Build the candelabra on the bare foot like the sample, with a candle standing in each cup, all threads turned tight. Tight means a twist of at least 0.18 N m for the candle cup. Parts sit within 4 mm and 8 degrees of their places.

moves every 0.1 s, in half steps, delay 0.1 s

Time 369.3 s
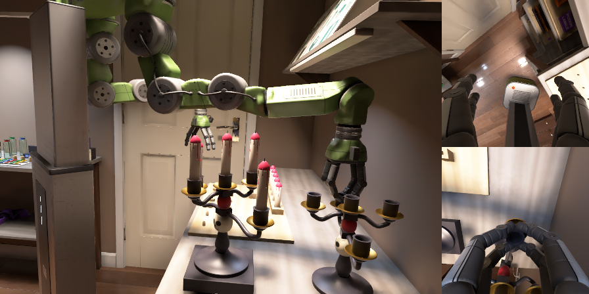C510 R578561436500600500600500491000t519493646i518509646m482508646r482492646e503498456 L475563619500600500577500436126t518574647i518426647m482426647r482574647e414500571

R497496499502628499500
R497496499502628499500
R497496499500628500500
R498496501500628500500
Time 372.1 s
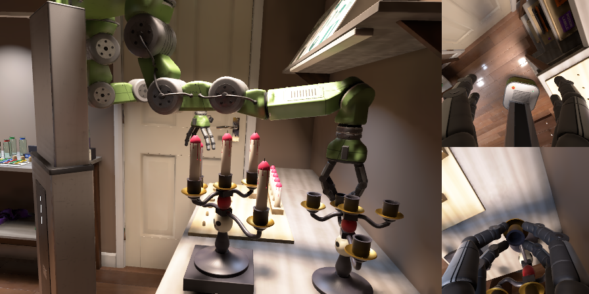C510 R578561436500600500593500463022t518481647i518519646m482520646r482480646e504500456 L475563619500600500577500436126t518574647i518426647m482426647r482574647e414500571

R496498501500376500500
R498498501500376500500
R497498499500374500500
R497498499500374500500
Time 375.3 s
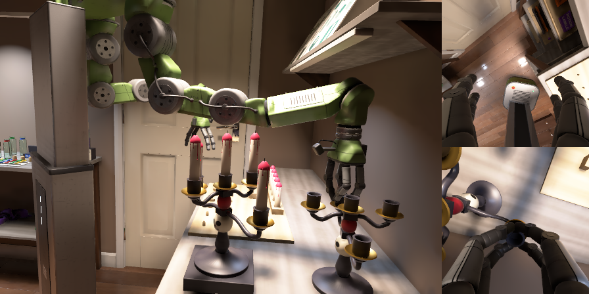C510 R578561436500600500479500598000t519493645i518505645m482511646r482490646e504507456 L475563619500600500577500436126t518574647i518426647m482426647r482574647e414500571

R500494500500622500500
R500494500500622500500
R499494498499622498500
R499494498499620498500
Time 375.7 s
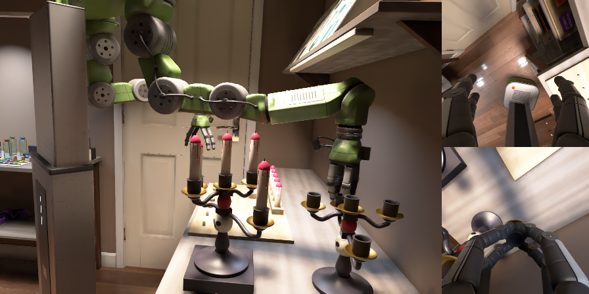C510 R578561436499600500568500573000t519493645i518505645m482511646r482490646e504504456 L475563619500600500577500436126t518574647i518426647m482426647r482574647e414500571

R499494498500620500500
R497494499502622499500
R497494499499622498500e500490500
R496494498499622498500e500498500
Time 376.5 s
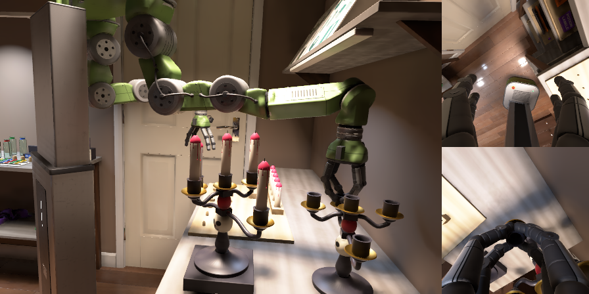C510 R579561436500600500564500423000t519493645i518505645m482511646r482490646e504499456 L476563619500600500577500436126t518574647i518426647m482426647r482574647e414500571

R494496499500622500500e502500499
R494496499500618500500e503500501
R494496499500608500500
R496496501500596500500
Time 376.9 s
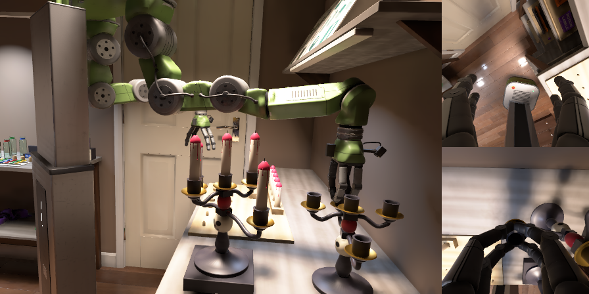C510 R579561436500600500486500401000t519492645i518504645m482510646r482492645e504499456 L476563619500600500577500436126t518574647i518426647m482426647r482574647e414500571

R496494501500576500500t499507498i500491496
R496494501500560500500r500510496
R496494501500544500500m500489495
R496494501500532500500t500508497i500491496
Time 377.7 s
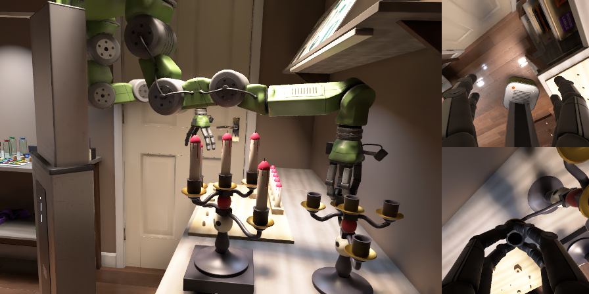C510 R579561436500600500431500427000t519492646i518503645m482510645r482494645e504496456 L476563619500600500577500436126t518574647i518426647m482426647r482574647e414500571

hold
Re500516500
hold
hold
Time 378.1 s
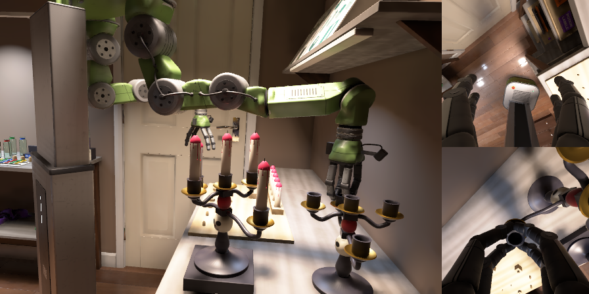C510 R579561436500600500431500427000t519492646i518503645m482510645r482494645e504498456 L476563619500600500577500436126t518574647i518426647m482426647r482574647e414500571

hold
Rt499506497i500493496m500490496r500508496
Rt499499499i500502499m500499499r500499499
Rt500490500i500514501m500508501r500489501
Rt500488501i500518502m500511501r500485501
Rt500489501i500520503m500511501r500483502
Ri500518503r500486502
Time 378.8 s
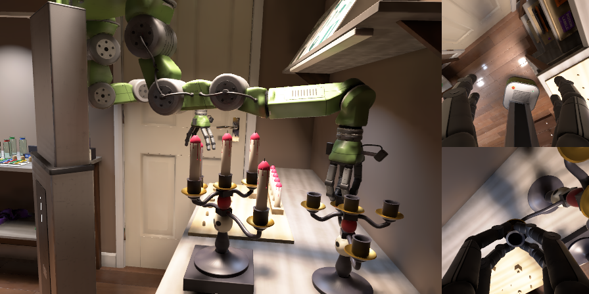C510 R579561436500600500431500428009t519484646i518509644m482515646r482488645e504498456 L476563619500600500577500436126t518574647i518426647m482426647r482574647e414500571

Rt500498500i500506501m500503500r500495501
Ri500499500m500500501r500501500
Rm500499500
hold
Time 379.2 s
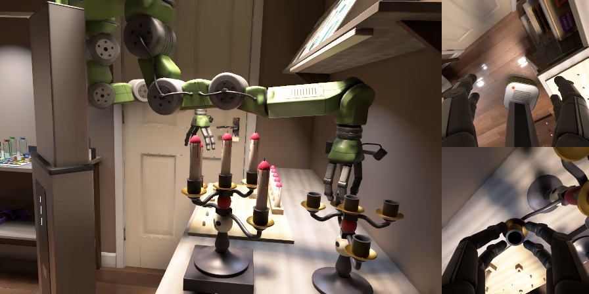C510 R578561436500600500430500429030t519478647i518524647m482522646r482476647e504498456 L475563619500600500577500436126t518574647i518426647m482426647r482574647e414500571

hold
R496496501
hold
R496484501500498500500t500499500i500501500m500501500r500499500
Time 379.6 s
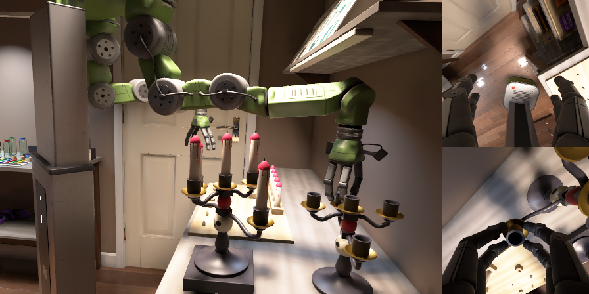C510 R578561436500600500430500429027t519478647i518521647m482521646r482479647e504498456 L476563619500600500577500436126t518574647i518426647m482426647r482574647e414500571

R497462499501494502500e504492499 Le503498501
R496446505502486503500m500502500e509484499
R493444512503476505500i500501500r500499500e510478501
R485460532506462508500t500499500i500502500m500502500r500498500
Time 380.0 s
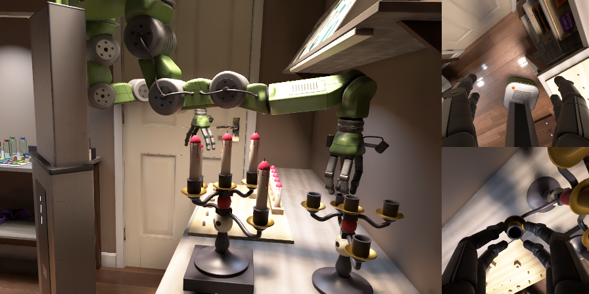C510 R578556436499600501432500427028t519478647i518522647m482522647r482478647e504496456 L475563619500600500577500436126t518574647i518426647m482426647r482574647e414500571

R473486557509446513500
R462510583508432519500t500498500i500502500m500502500r500498500e502506535
R457522601507420522500e501516548
R454532611504416524500t500498500i500502500m500502500r500498500e499518556
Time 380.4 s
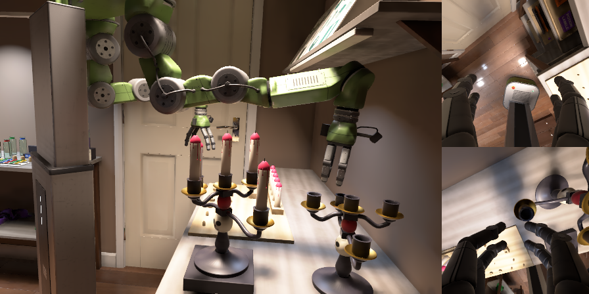C510 R574551447490599504463499407031t519477647i518524647m482524647r482476647e504494460 L475563619500600500577500436126t518574647i518426647m482426647r482574647e414499571

R454534611501418523500e500516560
R456534599500426522500t500498500i500502500r500498500e499520559 Le501498502
R462530583498438518500m500501500
R471522565497452514500
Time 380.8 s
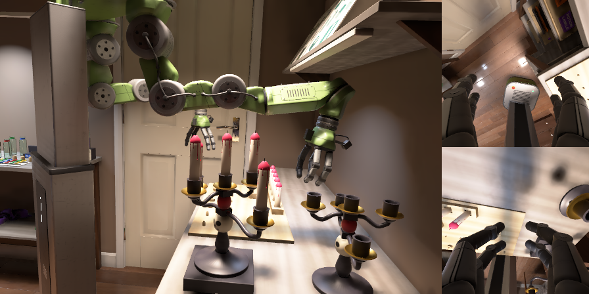C510 R565558468474596494520499402035t519474647i518526647m482525647r482474647e503498472 L476563619500600500577500436126t518574647i518426647m482426647r482574647e414499571

R477518549497464509500
R484512530499478506500
R490504514499490503500
hold
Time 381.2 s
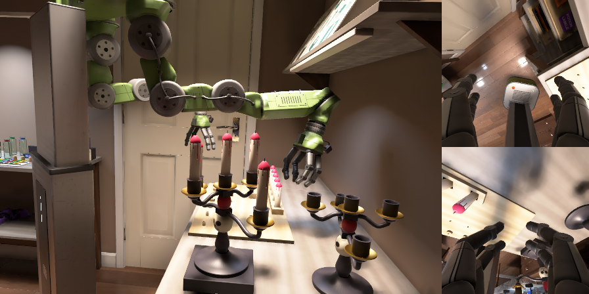C510 R560562479470594484546499411037t519474647i518526647m482526647r482474647e502501479 L475563619500600500577500436126t518574647i518426647m482426647r482574647e414499571

hold
hold
hold
B501501500
B506505500
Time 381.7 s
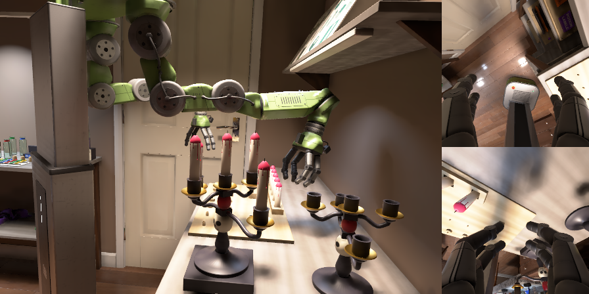C510 R560562479470594484547500412037t519474647i518526647m482526647r482474647e502501479 L475563619500600500577500436126t518574647i518426647m482426647r482574647e414499571

B514514499
B525525499
B534535498
B541541498
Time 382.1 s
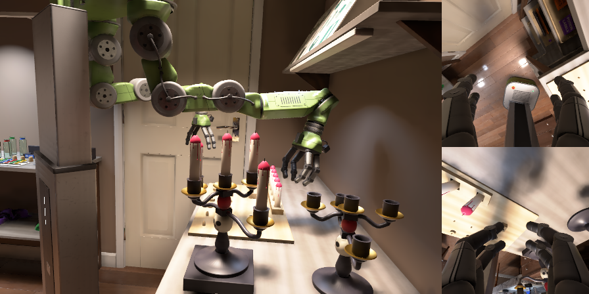C510 R560563484469594484547500411037t519474647i518526647m482526647r482474647e503501486 L476562624500600501577501436126t518574647i518426647m482426647r482574647e415499578

B545545498
B546545498
B543543498
B538538498
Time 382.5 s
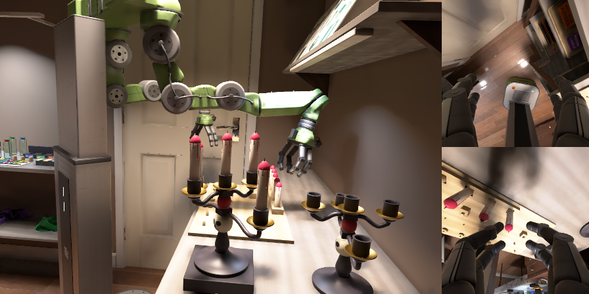C510 R562562511469594483546499411037t519474647i518526647m482526647r482474647e505501510 L479563652500600500576500435126t518574647i518426647m482426647r482574647e418499603

B530531499
B521521499
B511511499
hold
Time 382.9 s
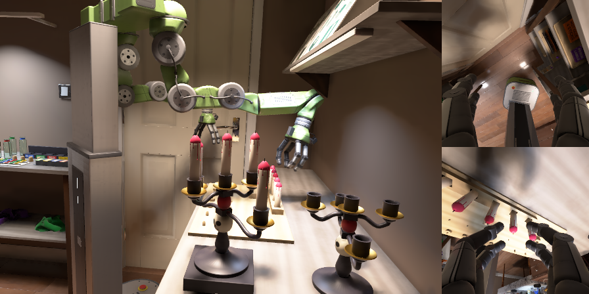C510 R564562529469594483546499411037t519474647i518526647m482526647r482474647e506501528 L481563670500600500576500435126t518574647i518426647m482426647r482574647e419499621

hold
hold
hold
hold
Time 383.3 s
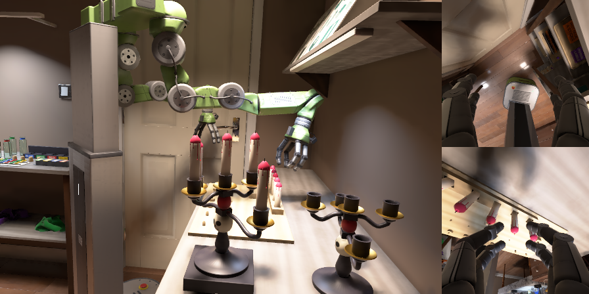C510 R564562528469594484546500411037t519474647i518526647m482526647r482474647e506501529 L481562669500600500576500435126t518574647i518426647m482426647r482574647e420499622

hold
hold
hold
hold
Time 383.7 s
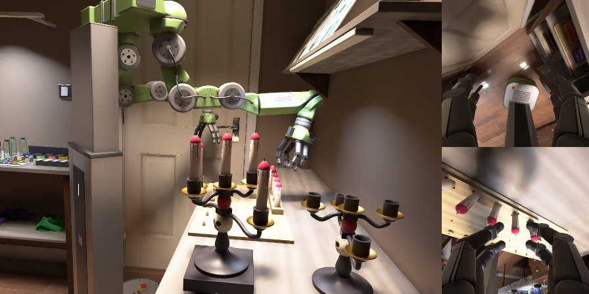C510 R564562529469594484546500411037t519474647i518526647m482526647r482474647e506501529 L482563670500600500576500435126t518574647i518426647m482426647r482574647e420499623

hold
R518492512498492501500m500501500
R541484528498482504500t500499500i500501500m500502500r500499500
R556478551496468508500
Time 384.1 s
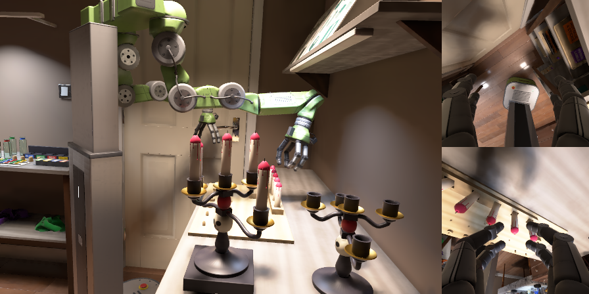C510 R565562529469594483547500412037t519474647i518526647m482526647r482474647e508500530 L481562669500600500576500435126t518574647i518426647m482426647r482574647e420499623

R553480568494456509500t500498500i500502500m500502500r500498500
R529488586491446508500r500498500
R497498599488438511500t500498500i500503500m500502500r500497500
R463504607485430510500t500498500e469532583 Le502498503
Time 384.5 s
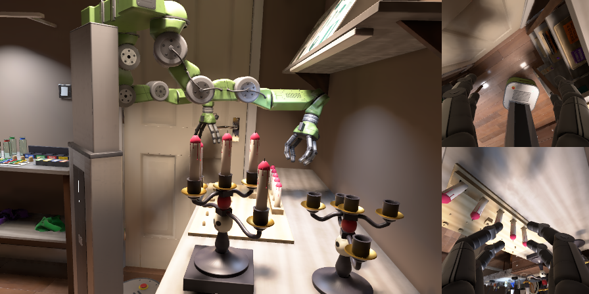C510 R576559542470591470570500429040t519472647i518528647m482528647r482472647e520494541 L482563670500600500576500435126t518574647i518426647m482426647r482574647e420499623

R444508610484426508500t500498500m500502500r500498500e444544581
R432514606482426505500e427544574
R431514597481430503500e424538563
R439524577482436502500e428540546
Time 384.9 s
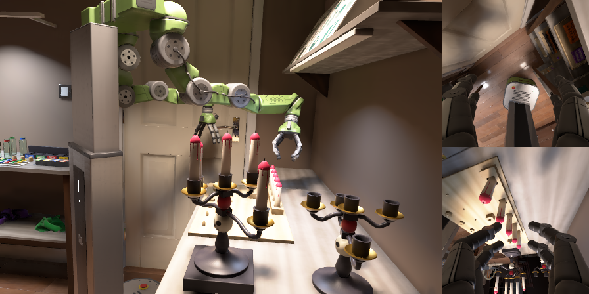C510 R567560563485584448596499472044t519470647i518530647m482530647r482470647e510501557 L481563670500600500576500435126t518574647i518426647m482426647r482574647e420499623

R453532558485444503500e439542531 Le504508502
R471532532488458501500
R486530514493472500500
R495518503497486499500
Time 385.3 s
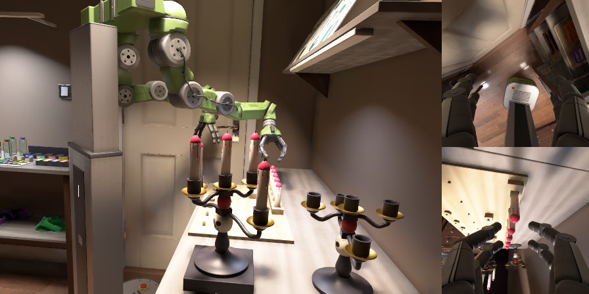C510 R558566576507577437599500512045t519469647i518530647m482530647r482470647e496510563 L481563670500600500576500435126t518574647i518426647m482426647r482574647e420499623

hold
hold
R498498497500500500500
hold
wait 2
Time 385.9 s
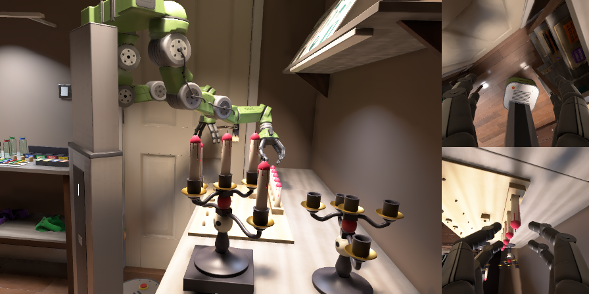C510 R558569576512577437598500518045t519469647i518530647m482530647r482470647e494513563 L482563670500600500576500435126t518574647i518426647m482426647r482574647e420499623

R499498498
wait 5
R499498496
hold
hold
hold
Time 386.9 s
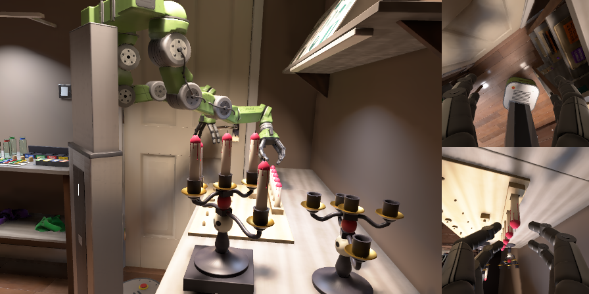C510 R558569576512577437598500518045t519469647i518530647m482530647r482470647e495513563 L482563670500600500576500435126t518574647i518426647m482426647r482574647e420499623

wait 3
R499518488t500502499i500496499m500497499r500503499e502498496 Le504490502
R502538477t500506499i500491498m500492498r500509498
R501546473t500505500i500495500m500495500r500505500
R500538476t500509501i500492501m500492501r500508501
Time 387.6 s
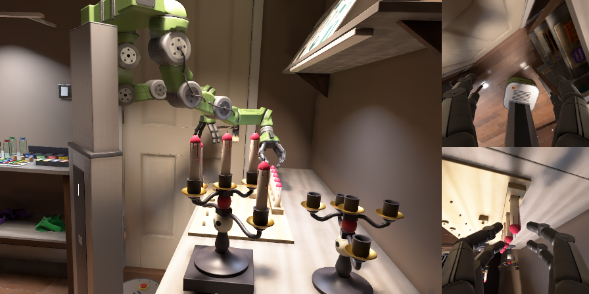C510 R558572574511576437598500518039t519472646i518527646m482528646r482472646e495513562 L481562670500600500576500435126t518574647i518426647m482426647r482574647e420498623

R502520484t500510501i500490501m500490501r500510501
Rt500512500i500488500m500489500r500511500
Rt500502499i500496499m500497499r500503499
Rt500506497i500491496m500492497r500508497
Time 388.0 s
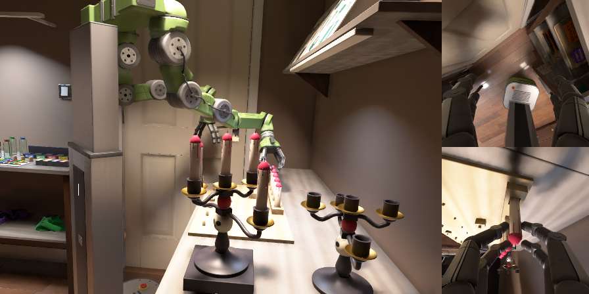C510 R559577571512577437598500518018t519483647i518517647m482516647r482484647e494516560 L482563670500600500576500435126t518574647i518426647m482426647r482574647e420498623

Rt500510496i500485494m500488495r500512495
Rt500512495i500484493m500486494r500514494
Rt500512496i500484494m500490496r500510496
hold
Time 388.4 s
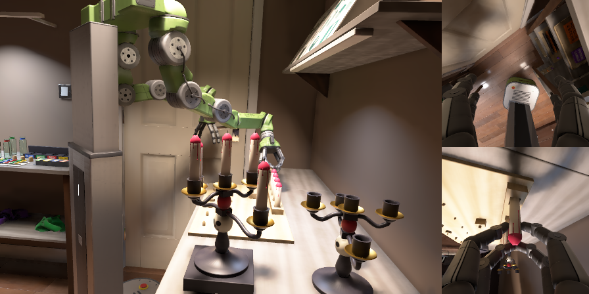C510 R559577571512577437598500518016t519484646i518515646m482507642r482494642e494516560 L481563670500600500576500435126t518574647i518426647m482426647r482574647e420498623

Ri500483494
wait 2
R496480498
R499460496
R511446481
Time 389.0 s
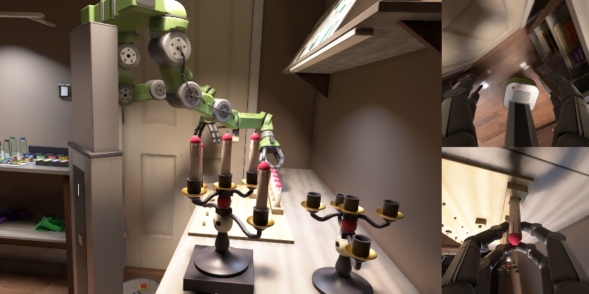C510 R559577571512576437598500518015t519484646i518515647m482506642r482494642e494516560 L482563670500600500576500435126t518574647i518426647m482426647r482574647e420498623

R524442460500502500500
R536432439500504500500
R544424422500504500500
R543420406
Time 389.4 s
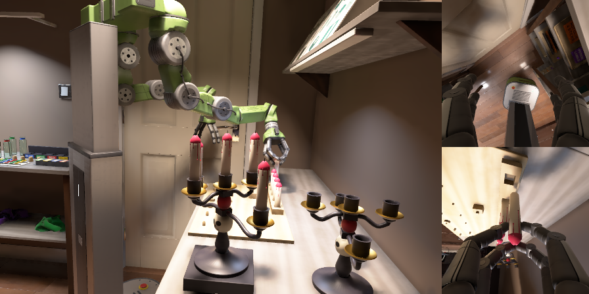C510 R563565564511577437599500517015t519484646i518515647m482506642r482494642e495513556 L481563670500600500576500435126t518574647i518426647m482426647r482574647e420498623

R531426395500498500500
R517432385500494500500
R504438381497492499500
R496442380497490499500
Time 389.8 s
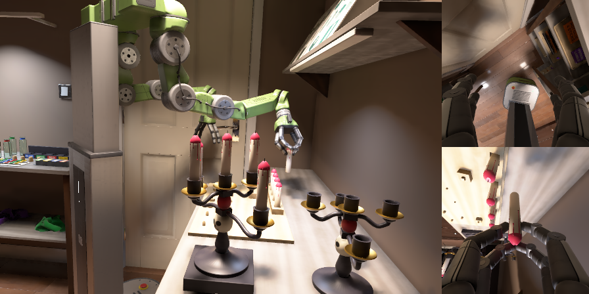C510 R571550544512578438598500518015t519484646i518515647m482506642r482494642e496513546 L482563670500600500576500435126t518574647i518426647m482426647r482574647e420498623

R492448377497488499500
R488452375499488498500
R484454376497486499500
R481458375498486501500
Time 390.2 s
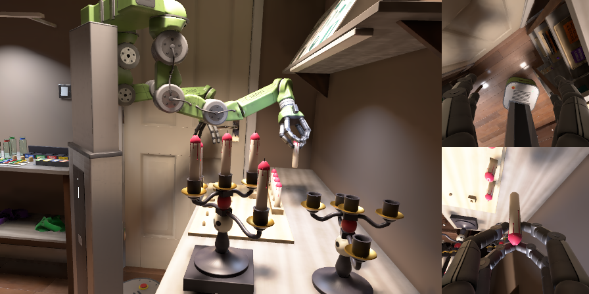C510 R570539519517577439597499526015t519484646i518515647m482506642r482494642e490517535 L481563670500600500576500435126t518574647i518426647m482426647r482574647e420498623

R478460375498486501500
R477464373500488500500
R477466373499488498500
R477470373497490499500
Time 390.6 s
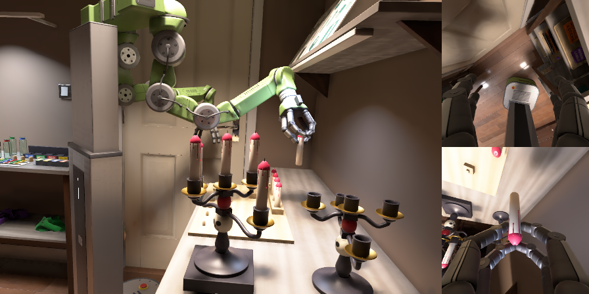C510 R567531493523577441593500535015t519484646i518515647m482506642r482494642e485520525 L482563670500600500576500435126t518574647i518426647m482426647r482574647e420498623

R476474371497492499500
R474478373498494501500
R474482373498494501500
R474484373
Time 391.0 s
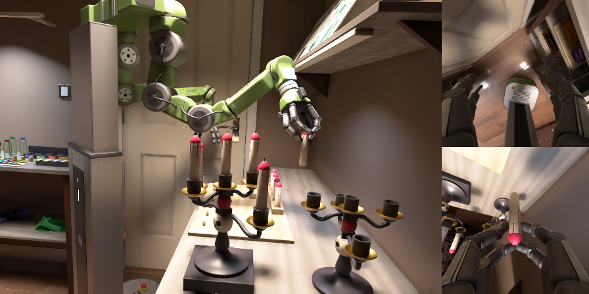C510 R562526466526577442591500541015t519484646i518515647m482506642r482494642e483521516 L482563670500600500576500435126t518574647i518426647m482426647r482574647e420498623

R473486371499496498500
R473490371
R472494372
R472496372
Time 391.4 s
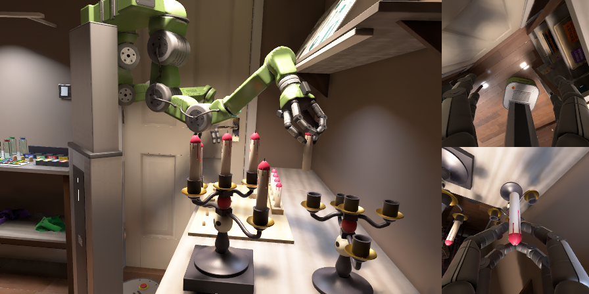C510 R557524440528577443590500544015t519484646i518515647m482506642r482494642e484520505 L482563670500600500576500435126t518574647i518426647m482426647r482574647e420498623

R472500372500502500500
R473502371
R479504372
R483506371499502498500
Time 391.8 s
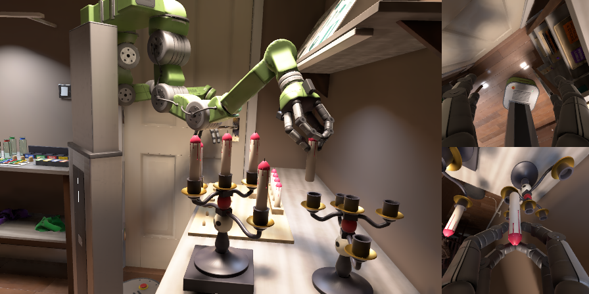C510 R552524413527577443590500543015t519484646i518515647m482506642r482494642e486516492 L482563670500600500576500435126t518574647i518426647m482426647r482574647e420498623

R493510372
R507516375
R524524382
R546530411
